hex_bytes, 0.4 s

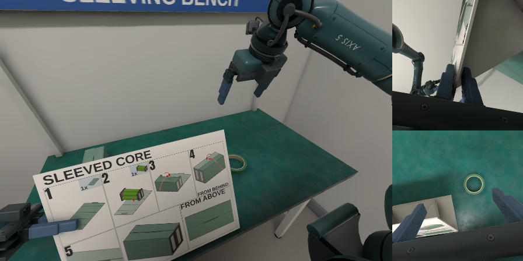R 121 173 403, -15 92 35, 92 0 39, 109. L -262 353 158, 95 21 25, -32 51 80, 14. Base. Head -22 36. Camera 1274, 0 59 81, 100 0 0

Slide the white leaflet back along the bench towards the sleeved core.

8008008008008008000207FC80480280380B81A98E800800800800800
